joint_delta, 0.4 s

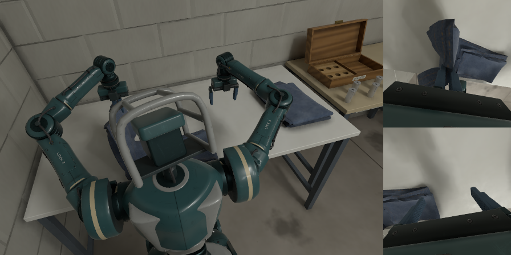R joints 113 49 -98 77 -77 101 28, 522 -330 984, 1 1 -100, 0 -100 -1, 110. L joints 122 29 -95 77 116 -106 49, 483 149 1073, -1 0 -100, -3 -100 0, 9. Torso joints 269. Base. Camera -371 0 1673, 73 -13 -67, -24 -97 -7

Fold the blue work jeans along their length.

R499502500500500499498500 L501497500498500499501497 B500491500
